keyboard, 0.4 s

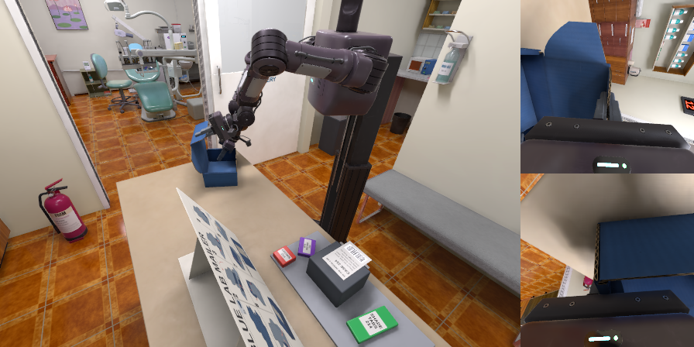R -192 613 1023, -51 86 -6, 11 0 -99, 9. L -240 420 871, -92 38 -10, -38 -92 -5, 2. Base. Camera 635, 1 57 82, 100 -2 0

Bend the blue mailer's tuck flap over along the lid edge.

R> x8 L> a14 f10 s1 k1 j9 x2
